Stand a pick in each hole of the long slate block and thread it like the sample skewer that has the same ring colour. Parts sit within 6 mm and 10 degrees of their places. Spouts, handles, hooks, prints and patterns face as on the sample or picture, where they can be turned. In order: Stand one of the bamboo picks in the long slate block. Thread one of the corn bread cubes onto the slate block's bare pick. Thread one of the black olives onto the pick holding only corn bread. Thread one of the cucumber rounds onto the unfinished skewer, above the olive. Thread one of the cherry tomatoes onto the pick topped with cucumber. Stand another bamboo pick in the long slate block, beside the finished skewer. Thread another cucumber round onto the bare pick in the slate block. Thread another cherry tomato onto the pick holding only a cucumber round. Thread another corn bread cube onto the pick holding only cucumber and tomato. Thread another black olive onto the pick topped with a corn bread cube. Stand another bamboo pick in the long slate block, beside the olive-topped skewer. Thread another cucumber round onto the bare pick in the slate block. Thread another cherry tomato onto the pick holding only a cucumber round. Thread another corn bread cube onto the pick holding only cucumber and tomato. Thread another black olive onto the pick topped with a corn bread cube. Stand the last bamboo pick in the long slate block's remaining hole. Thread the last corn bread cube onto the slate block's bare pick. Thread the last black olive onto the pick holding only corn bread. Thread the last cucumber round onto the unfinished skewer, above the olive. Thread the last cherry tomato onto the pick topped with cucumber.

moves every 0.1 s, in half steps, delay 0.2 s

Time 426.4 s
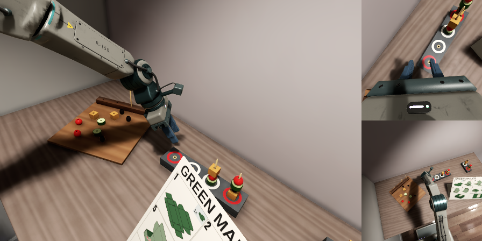C538 R503616380551586500501500400043e419514331

R442502560502464501500
R442504560502464501500
R442504560500464500500
R443504558500464500500
R443504558500464500500
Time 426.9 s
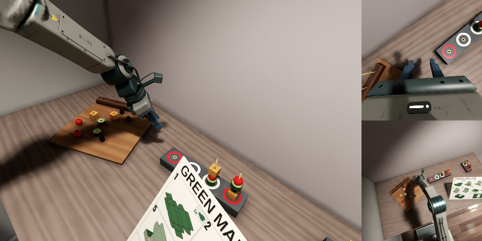C538 R487617397547587517534500406043e416511332

R443506558500466500500
R442508560500466500500
R440506559500464500500
R441506557502464501500
R443508558502464501500
